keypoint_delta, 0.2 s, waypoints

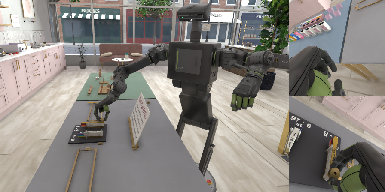R -237 497 1042, 0 100 -1, -99 0 12, 17, tips 15 30 124, 24 62 125, 7 63 125, -10 43 56, -22 42 51. L 371 294 706, 0 100 -1, 74 1 68, 8, tips 17 -30 107, 18 -64 108, 7 -43 74, -10 -40 66, -22 -39 60. Base. Camera 561, 1 32 95, 100 -2 0

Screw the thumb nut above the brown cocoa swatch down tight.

R502500501506500493494500511t500495500i500505500m500505501r500500500l500500500 L500500500496500498503500504t500500500i500500500m500500500r500500500l501500500 B500500500
